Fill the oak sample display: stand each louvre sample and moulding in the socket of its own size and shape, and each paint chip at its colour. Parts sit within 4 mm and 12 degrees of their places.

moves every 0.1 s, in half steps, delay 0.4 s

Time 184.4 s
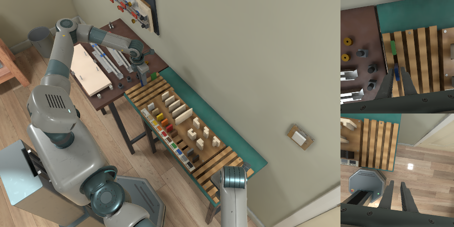C557 R539762319500600500559500419021e524709236 L446798500500600500560500420023e364707510

hold
L498498499
L498496499
L498486499
L501468498
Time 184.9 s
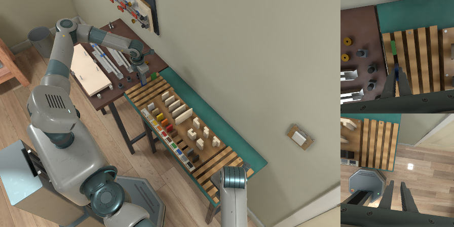C557 R539762319500600500559500419021e524709236 L446798500500600500560500420009e364707510

L502440492
L508416479
L523410451e528458498
L539418423e552456498
L553438399e580458496
L560454384
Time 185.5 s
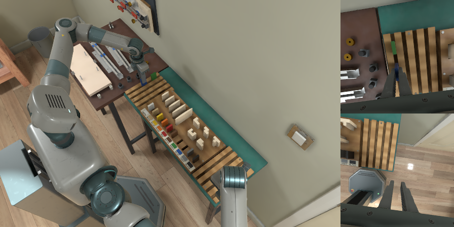C557 R539762319500600500559500419021e524709236 L446792500500600500560500420009e363704510

L562468379
L561476376
L561482376e617478478
L562486374e623476470
L562488374e624478464
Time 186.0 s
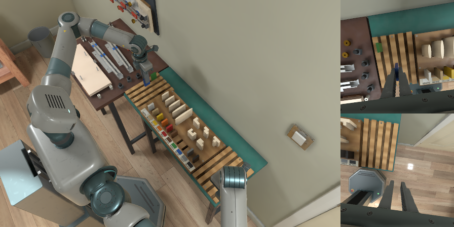C557 R539762319500600500559500419021e524709236 L456777482500600501560501420009e379696509

L562488374e625482456
L562488374e624484448
L564486375e623486441
L561486376e620488435
L561488376e617488427
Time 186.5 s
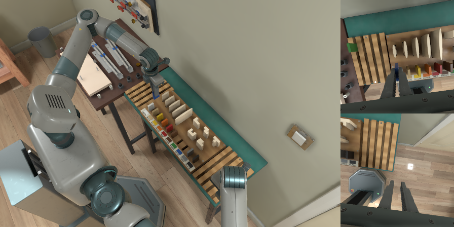C557 R539762319500600500559500419021e524709236 L470774455500600501560501420009e406691502

L561490376e610488422
L560492378
L560498384
L554506391
L549518402
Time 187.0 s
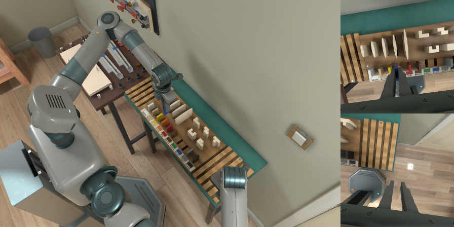C557 R539762318500600500559500419021e524709236 L485772428499600501560501420009e432687488

L543528414
L535540430
L527548444
L516550461e533528463
L510548474e523526475
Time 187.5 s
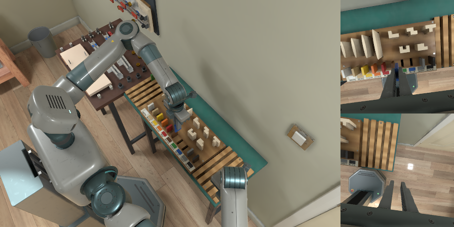C557 R539762318500600500559500419021e524709236 L498773404499600501560501420009e451689471

L505542485
L501536494
L499526497
L498516499
hold
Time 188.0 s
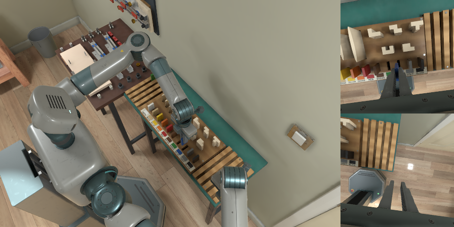C557 R539762318500600500559500419021e524709236 L503783394500600500560501420009e459695463

hold
L497500501
hold
hold
hold
